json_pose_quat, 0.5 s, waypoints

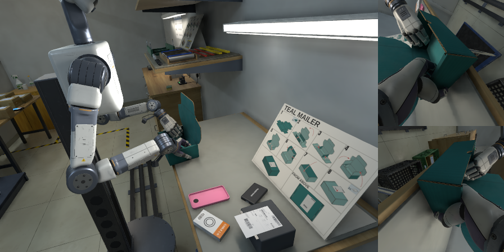R 379 -105 935, 70 0 -72, -10 99 -10, 3, tips 16 33 123, 22 52 124, 8 51 126, -13 50 121, -27 51 108. L 363 113 940, 48 10 -87, -9 99 7, 24, tips 15 -29 123, 21 -70 125, 4 -67 125, -12 -63 122, -28 -66 109. Base. Camera 223 -959 1540, 18 87 -45, 96 -26 -11
{"right": {"position": [0.379, -0.105, 0.935], "rotation": [0.376, -0.066, 0.924, -0.027], "gripper": 0.003, "thumb": [0.016, 0.033, 0.123], "index": [0.022, 0.052, 0.124], "middle": [0.008, 0.051, 0.126], "ring": [-0.013, 0.050, 0.121], "little": [-0.027, 0.051, 0.108]}, "left": {"position": [0.363, 0.113, 0.940], "rotation": [0.250, -0.033, 0.967, 0.043], "gripper": 0.024, "thumb": [0.015, -0.029, 0.123], "index": [0.021, -0.070, 0.125], "middle": [0.004, -0.067, 0.125], "ring": [-0.012, -0.063, 0.122], "little": [-0.028, -0.066, 0.109]}, "base": [0.000, 0.000, 0.000]}

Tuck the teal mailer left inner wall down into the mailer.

{"right": {"position": [0.382, -0.105, 0.927], "rotation": [0.383, -0.069, 0.921, -0.026], "gripper": 0.000, "thumb": [0.020, 0.070, 0.105], "index": [0.019, 0.034, 0.115], "middle": [0.005, 0.039, 0.119], "ring": [-0.012, 0.046, 0.119]}, "left": {"position": [0.364, 0.118, 0.938], "rotation": [0.249, -0.044, 0.967, 0.013], "gripper": 0.008, "thumb": [0.016, -0.039, 0.120], "index": [0.021, -0.062, 0.123], "middle": [0.005, -0.060, 0.123], "ring": [-0.012, -0.060, 0.121]}}
